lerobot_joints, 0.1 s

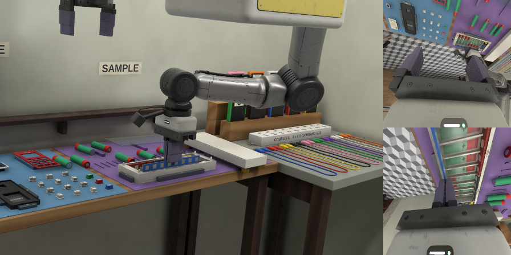R joints 17 32 -64 117 29 -94 -18, 288 -115 51, 0 0 -100, 100 -8 0, 2. L joints 75 26 -79 116 80 -99 88, 420 51 333, 0 0 -100, 0 -100 0, 94. Torso joints 487. Base. Camera -563 778 405, 65 -73 -22, -73 -68 9
{"right_j1.pos": 16.6, "right_j2.pos": 32.3, "right_j3.pos": -64.1, "right_j4.pos": 117.0, "right_j5.pos": 28.8, "right_j6.pos": -93.9, "right_j7.pos": -18.0, "right_grip.pos": 2, "left_j1.pos": 74.9, "left_j2.pos": 26.2, "left_j3.pos": -79.2, "left_j4.pos": 116.5, "left_j5.pos": 79.5, "left_j6.pos": -99.5, "left_j7.pos": 88.2, "left_grip.pos": 100, "t1.pos": 487.3, "forward.pos": 0.0, "left.pos": 0.0, "turn_left.pos": 0.0}

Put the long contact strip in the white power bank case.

{"right_j1.pos": 16.4, "right_j2.pos": 32.2, "right_j3.pos": -64.3, "right_j4.pos": 116.2, "right_j5.pos": 28.5, "right_j6.pos": -93.1, "right_j7.pos": -18.2, "right_grip.pos": 0, "left_j1.pos": 74.9, "left_j2.pos": 26.2, "left_j3.pos": -79.2, "left_j4.pos": 116.5, "left_j5.pos": 79.5, "left_j6.pos": -99.5, "left_j7.pos": 88.2, "left_grip.pos": 100, "t1.pos": 487.3, "forward.pos": 0.0, "left.pos": 0.1, "turn_left.pos": 0.0}
